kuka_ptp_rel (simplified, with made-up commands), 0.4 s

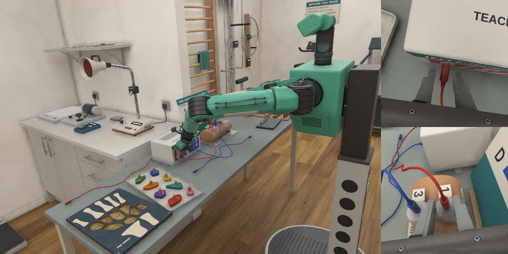R joints 71 20 -80 33 -46 72 -95, 793 -141 128, 0 82 -58, 100 1 1, 28. L joints 90 39 -122 84 66 -42 62, 726 281 61, 44 -1 -90, -1 -100 1, 28. Torso joints 717. Base. Camera -245 1338 747, 60 -72 -34, -79 -61 -8

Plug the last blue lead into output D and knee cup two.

R: PTP_REL {A1 6.11, A2 8.26, A3 -7.04, A4 15.57, A5 -8.17, A6 -3.40, A7 13.03}
L: PTP_REL {A1 1.76, A2 0.71, A3 0.76, A4 5.12, A5 -5.26, A6 -8.58, A7 17.14}
SET_torso({t1 2.9})
